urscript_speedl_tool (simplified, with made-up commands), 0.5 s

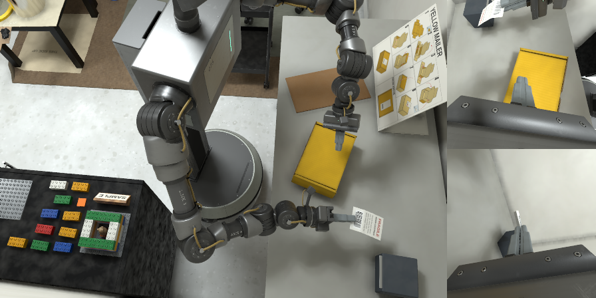R 329 1158 257, 99 11 -5, 11 -99 -3, 0. L 317 1134 502, 0 79 -61, -91 26 33, 0. Base. Camera 2101, -7 91 41, 100 7 0

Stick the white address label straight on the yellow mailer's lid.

right: speedl(in_tool([0.237, -0.019, -0.086, 0.01, -0.15, 0.01]), a=5)
right: rq_move(255)
left: speedl(in_tool([0.000, 0.000, 0.000, 0.00, 0.00, 0.00]), a=5)
left: rq_move(255)
set_base([0.000, 0.000, 0.000])
